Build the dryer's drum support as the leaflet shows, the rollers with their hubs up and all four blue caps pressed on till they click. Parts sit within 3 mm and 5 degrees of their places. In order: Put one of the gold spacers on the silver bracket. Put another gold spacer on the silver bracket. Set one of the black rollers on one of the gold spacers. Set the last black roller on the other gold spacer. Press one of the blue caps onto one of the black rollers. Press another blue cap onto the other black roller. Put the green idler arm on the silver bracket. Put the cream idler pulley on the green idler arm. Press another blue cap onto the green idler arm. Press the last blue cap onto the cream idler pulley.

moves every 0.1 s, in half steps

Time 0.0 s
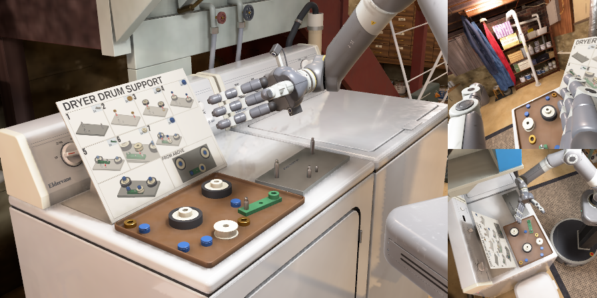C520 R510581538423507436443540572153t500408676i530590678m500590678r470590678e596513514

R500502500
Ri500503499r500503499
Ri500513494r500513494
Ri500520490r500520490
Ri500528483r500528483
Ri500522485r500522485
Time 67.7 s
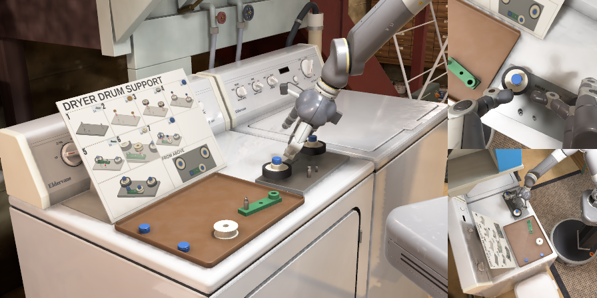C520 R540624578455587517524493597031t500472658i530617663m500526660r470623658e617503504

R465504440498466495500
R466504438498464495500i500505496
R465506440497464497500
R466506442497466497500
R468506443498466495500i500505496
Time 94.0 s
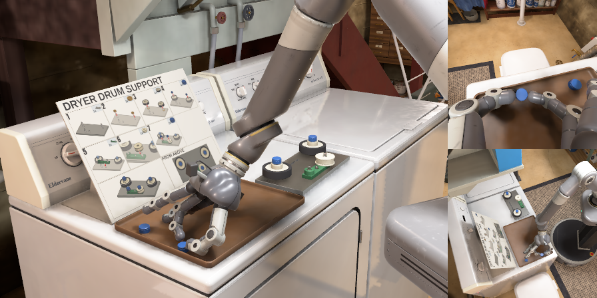C520 R477641493443575467445494583023t500475657i530623658m500521660r470625657e561507486

Rt500503501m500497501
Rt500505500i500501499m500495500
Rt500506500
Rt500505500m500495500
Rt500499500m500499500
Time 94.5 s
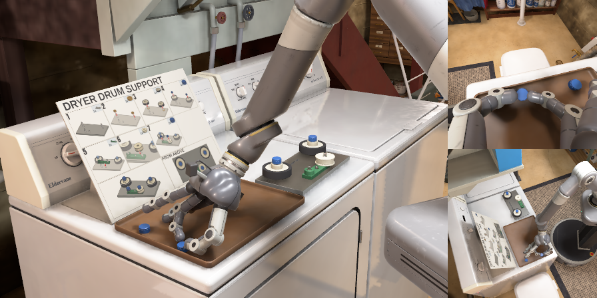C520 R477641493443575467445494583016t500479658i530625657m500519661r470624657e561507486

Rt500501498i500497502m500494497r500497503
Rt500504497i500493506m500490494r500494505
Rt500506496i500493506m500488493r500493506
Ri500492506m500489494r500492506
R501502498t500508496i500492506m500488494r500492506
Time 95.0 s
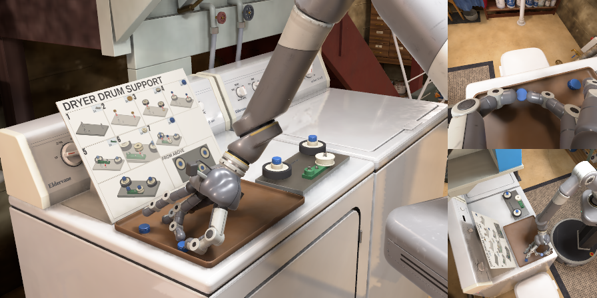C520 R477641494443575468445494583016t500478658i530616664m500518660r470621660e561507486

R503498499500500500500i500492506r500492506
R507486505500504500500i500492505r500492506
R515472515498510499500i500492505r500492506
R541468537498520499500i500492505r500492505
R565472558498530499500i500492505r500492505
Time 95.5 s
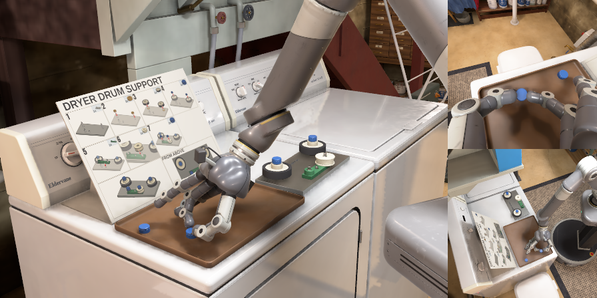C520 R483635499440575474454494589016t500478658i530604672m500517660r470609668e566503484

R574478570497534501500i500491504r500492505
R576482571499536502500i500494503r500492505
R576482571500536500500i500496502r500492504
R576482571499536497500i500497501r500491504
R576484571498536499500
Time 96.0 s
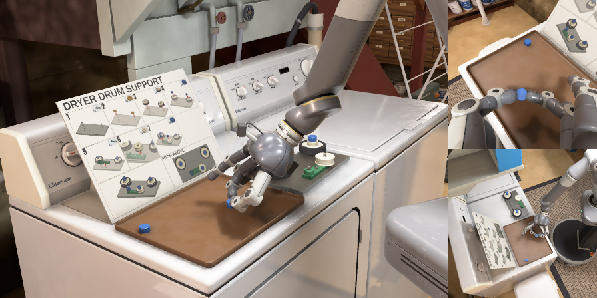C520 R504629520434575496488495599016t500478658i530595676m500518660r470597675e580495482

R576484573500536500500
R576484573500536500500
R574484570500536500500
R574484570500538500500
R574484570498538499500
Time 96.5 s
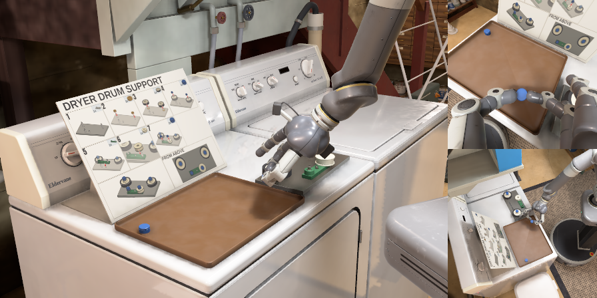C520 R525624540436575518523496597016t500478658i530594676m500518660r470595676e590491479

R576484573499538497500
R576484573501536498500
R573486570500536500500
R569490568500536500500e508494492
R564498564501536498500
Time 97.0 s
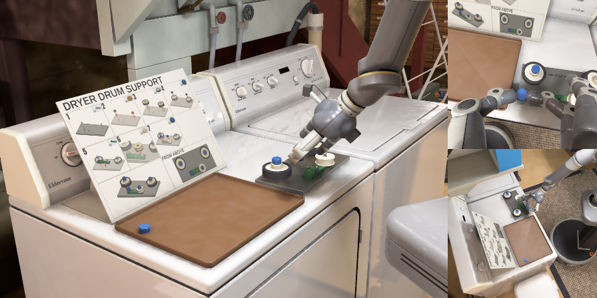C520 R546619560446575538555497584016t500478658i530594676m500518660r470595676e596489477

R557506556501534498500
R549518549500534500500
R538528538500532500500
R523538523500526500500
R511542511501520498500
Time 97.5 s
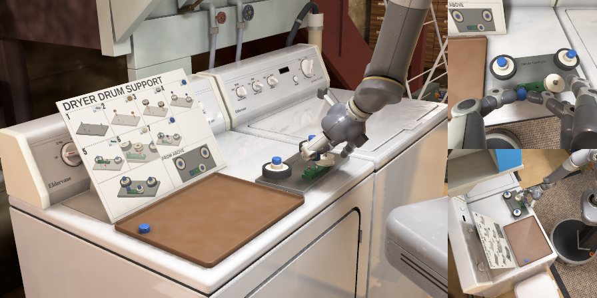C520 R556625571458576550575497567016t500478658i530594676m500518660r470595676e593491482

R503528503
R500512500503504499500
hold
R501502498500500500500
hold
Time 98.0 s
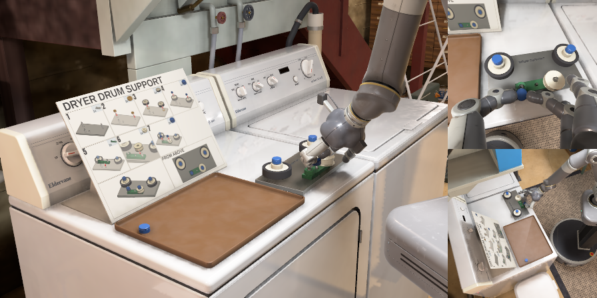C520 R557628571461575553578496563016t500478658i530594676m500517660r470595676e590493483

R500502500
R497504501
R490506509
R485508520
R484512522
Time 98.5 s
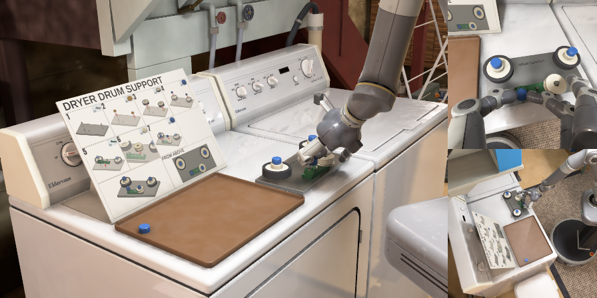C520 R554629574461575553578496563016t500478658i530594676m500518660r470595676e589494485

R487514516
R494516508
R498518504m500489495
R500518500
R501520498
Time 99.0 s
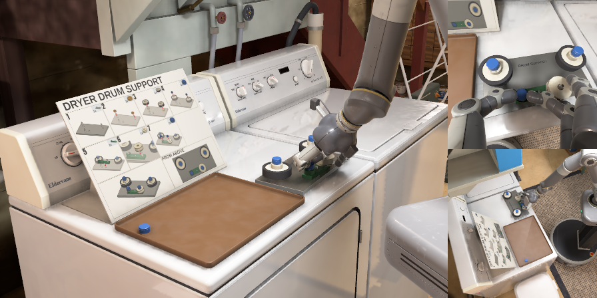C520 R553633576461575553578496563016t500479658i530594676m500518660r470595676e586497489

R501518498
R501520498
R500520500
R500518500m500487494
R500506500
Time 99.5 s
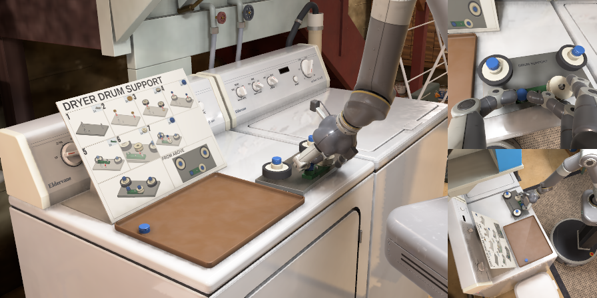C520 R553633576461575553578496563016t500479657i530594676m500518660r470595676e585497490

R503496499
R502496501
R500496500
hold
hold
Rt500504498m500494497
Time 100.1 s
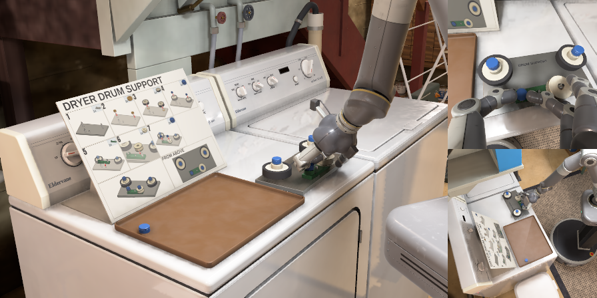C520 R553633576461576553578497563016t500478658i530594676m500517661r470595676e586497489

Rt500500499m500499500
Rt500498500m500502500
R499498497t500497500m500503500
R494490493498504499500t500495500i500502499m500506500r500502499
R485478489498506499500t500497500i500514493r500514493
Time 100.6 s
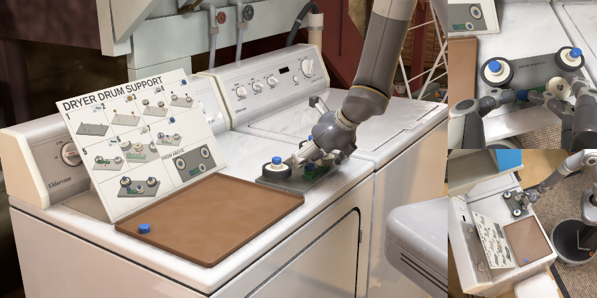C520 R552630575462576553579497561023t500475658i530595676m500521661r470596675e587495488

R465482479498510499500i500517491r500517491
R450492468498516499500i500520488r500520488
R443498465498518499500i500517488m500501499r500517488
R443500465498516499500i500512491r500512491
R447502467498516499500i500508494r500507494
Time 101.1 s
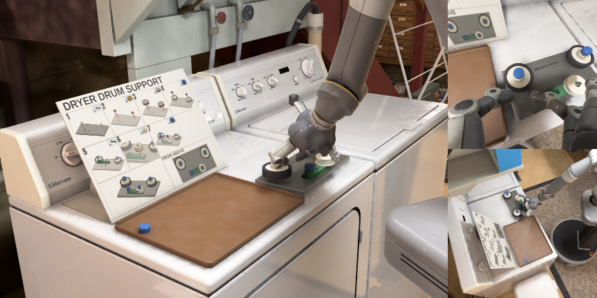C520 R539628567470577556587498550026t500474658i530621660m500524660r470622659e578493477

R449502467498516499500e456502451
R449502467498516499500i500502498r500502498e457504452
R452502471498516499500e453508447
R453502472498514499500e447512441
R453502472498514499500
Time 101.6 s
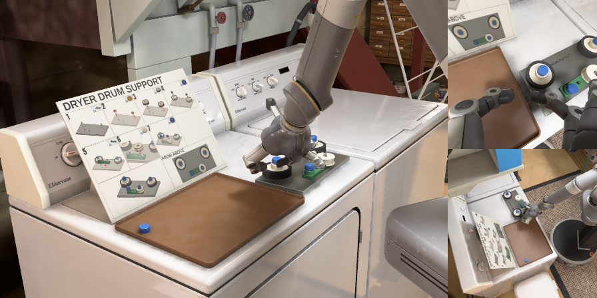C520 R525628558478578558593499537027t500474658i530624657m500524660r470624657e565496464

R452502471498514499500
R448502469498516499500
R446502469498516499500
R439502464498518499500
R429504457498522499500
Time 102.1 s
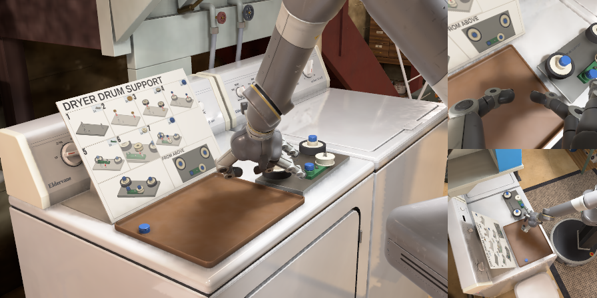C520 R512628550487580559597499523027t500474658i530624657m500524660r470624657e548505444

R419504451498524499500
R413502448499526497500
R411502447499526497500
R411504447496526498500
R413504448496526500500
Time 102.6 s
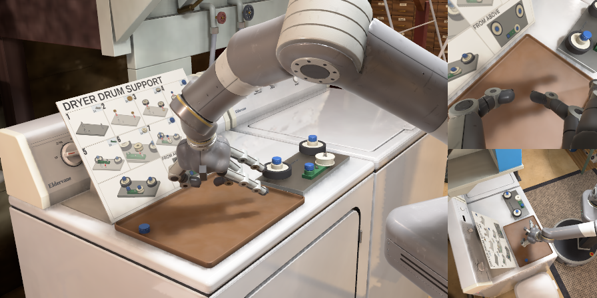C520 R486627534503582557600499496027t500474658i530624657m500524660r470624657e532529419

R413504448496526500500
R415504449496526498500
R417506450496526498500
R420510453496526500500
R423514457496524500500
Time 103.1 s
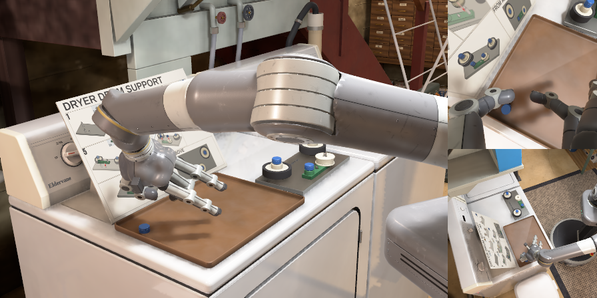C520 R463628520518583552596498471027t500474658i530624657m500524660r470624657e523548417

R433518463496522500500
R452524475496520500500
R473524486496514500500
R490514498
hold
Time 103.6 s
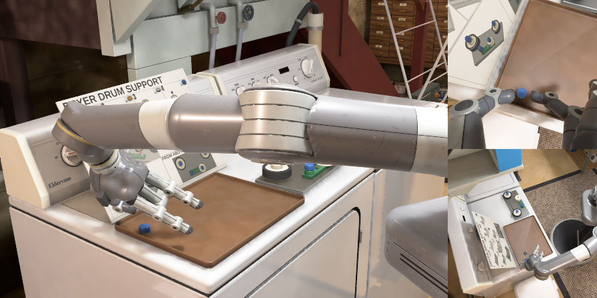C520 R454633514525584548591497459027t500474658i530624657m500524660r470624657e518559426

hold
hold
hold
hold
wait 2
R502520501
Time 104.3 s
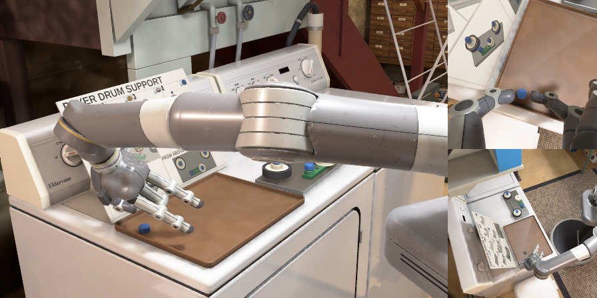C520 R454633514524585547591497459027t500474658i530624657m500524660r470624657e518559426

R504536500
R504544500
R501538498
R500522500
hold
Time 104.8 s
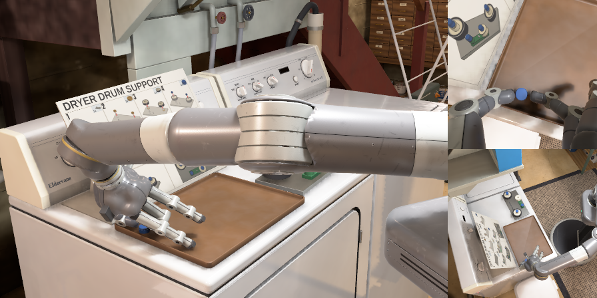C520 R455641514524585547591497459027t500474658i530624657m500524660r470624657e517563426

hold
hold
Rt500505500m500495500
hold
Rt500505500m500495500
Rt500504500m500495500
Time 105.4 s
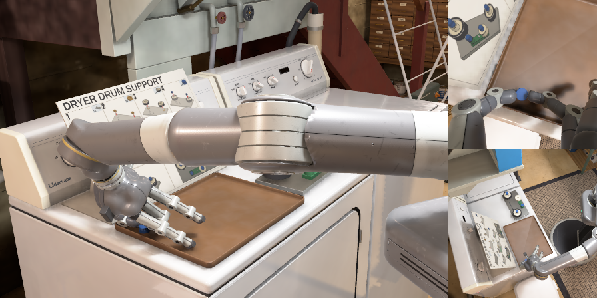C520 R455641514524585547591497459018t500478658i530624657m500519660r470625657e517563426

Rm500495500
Rt500499499m500499499
Rt500501498i500497503m500495497r500497503
Rt500502497i500493506m500494496r500493506
Rt500504498i500493506m500493497r500493506
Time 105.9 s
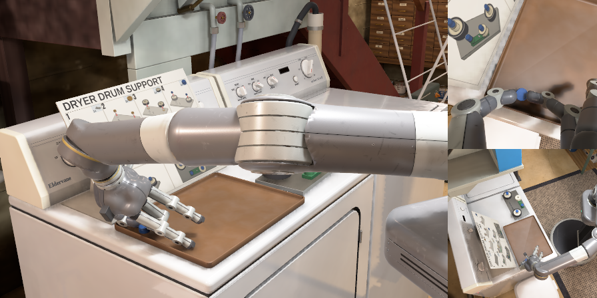C520 R455641514524585547591497459016t500478658i530620661m500518660r470622659e517563426

R502500501t500505498i500492506r500492506
R505492504i500492506m500492497r500492506
R512478507501498503500t500506497i500492506m500491496r500492506
R533470520501494503500t500507497i500492505m500490495r500492506
R562474539500490500500i500492505m500489495r500492505
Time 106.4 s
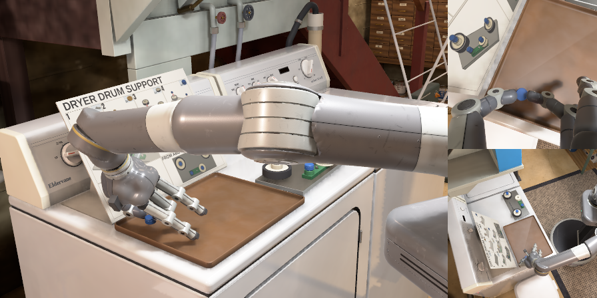C520 R460636518522585548593498462016t500478658i530608669m500518660r470612667e518558423

R582482552500488500500t500508496i500492505m500488494r500492505
R591486558500486500500i500492505r500492505
R591486558500486500500i500493504r500492505
R591488558502486501500r500492505
R591490558503488499500r500493504
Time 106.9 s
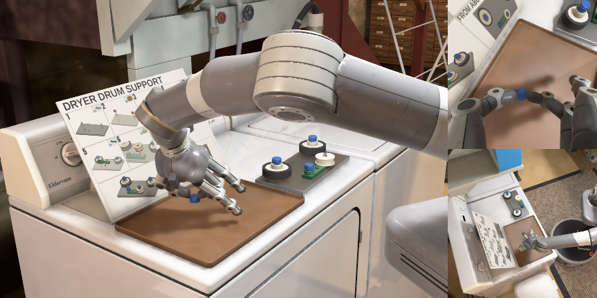C520 R484632534515585551597498475016t500479658i530599675m500518660r470600674e524542421

R591490558501488498500
R591490558500488500500i500498501
R591490558500486500500
R591488558500486500500
R591488558500488500500
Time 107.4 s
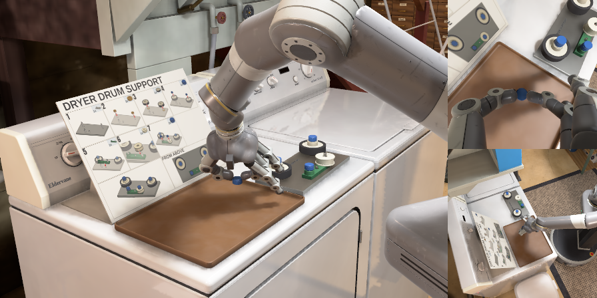C520 R509629550508585552599498488016t500479658i530597676m500518660r470597676e531525430

R591490558500488500500
R589490557500488500500
R591490558500486500500
R590490560500486500500
R591490558500488500500
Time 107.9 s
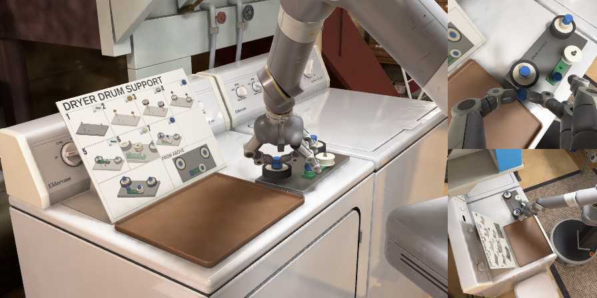C520 R533626566501585553600498501016t500479658i530597676m500518660r470597676e545508451

R587488556500488500500
R584490553500488500500
R580494551500488500500e576466567
R577496550499488502500e570474560
R570498545499490502500e566480554
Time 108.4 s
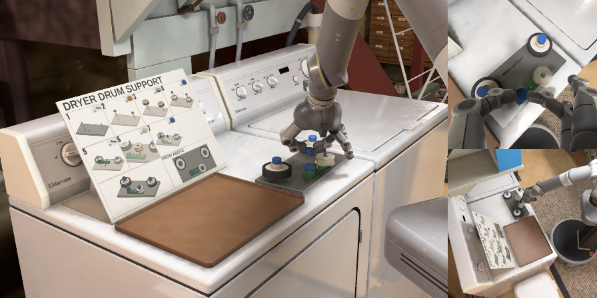C520 R553624579496585552599498511016t500479658i530597676m500518660r470597676e565498471

R565500541502490501500e566484550
R556508537502490501500e562490548
R547520528500490500500e556496547
R529518519500492500500e541498532
R512510507
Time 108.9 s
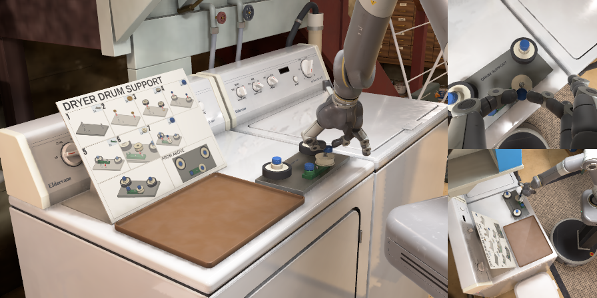C520 R567626588491585552598498520016t500479658i530597676m500518660r470597676e580496484

Rt500507497i500499500m500489495r500499500
Rt500504498m500493497
Rm500494497
hold
Ri500501499r500501499
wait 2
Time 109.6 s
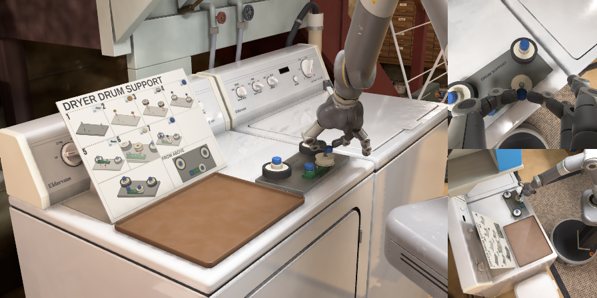C520 R567626588491585553598498520016t500478658i530596675m500518660r470596675e580496485

R499506513
R496510524
R495514526
R496514520
R498514510
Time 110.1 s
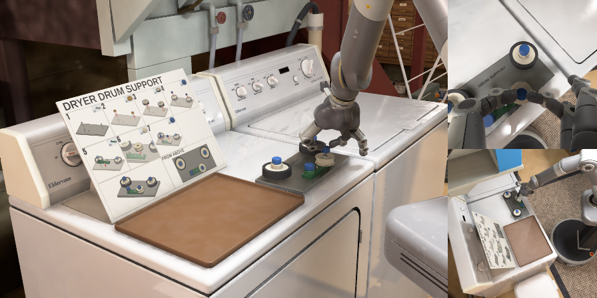C520 R566628592491585552598498520016t500478658i530597675m500518660r470597675e578499489

R499518502
R500520500
R502520501
R500518500
R501520498m500492497
